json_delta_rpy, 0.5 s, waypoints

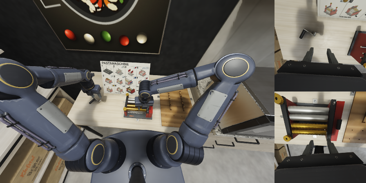R 314 -61 1007, 0 0 -100, 0 -100 0, 46. L 433 283 1003, 0 0 -100, -14 -99 0, 46. Base. Head -3 55. Camera 45 -4 1596, 57 -3 -82, -6 -100 0

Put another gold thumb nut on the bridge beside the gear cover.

{"right": {"position": {"x": -21.5, "y": -181.4, "z": -35.9}, "rotation": {"roll": -0.1, "pitch": 0.0, "yaw": 25.8}}, "left": {"position": {"x": -0.1, "y": -0.2, "z": 0.0}}, "base": {"forward": 0.0, "left": -0.1, "turn_left": 0.0}, "head": {"pan": 0.1, "tilt": 0.0}}
